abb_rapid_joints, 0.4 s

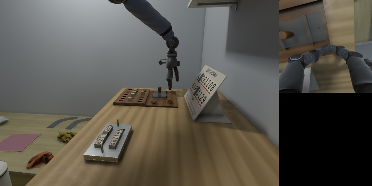R joints 81 43 -125 25 -63 32 95, 848 -835 856, -1 0 -100, 98 -22 -1, 63, tips 0 -18 177, 15 17 179, -15 118 160. Torso joints 835. Base. Camera -298 -848 1122, 94 19 -27, 19 -98 -1
MoveAbsJ [80.8,42.9,-124.5,25.0,-63.2,32.0,95.1], vmax, fine, tool0;
g_MoveTo 63.1;
Set_thumb [0.0,-17.7,176.9];
Set_index [15.2,17.5,178.8];
Set_middle [-15.2,118.3,160.3];
Set_torso [835.1];
Set_base [0.0,0.0,0.0];

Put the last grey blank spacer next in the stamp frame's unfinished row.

MoveAbsJ [89.3,54.6,-120.8,47.7,-65.3,19.9,96.1], vmax, fine, tool0;
g_MoveTo 48.3;
Set_thumb [0.0,-12.6,175.1];
Set_index [15.2,10.7,177.1];
Set_middle [-15.2,118.5,160.1];
Set_torso [836.0];
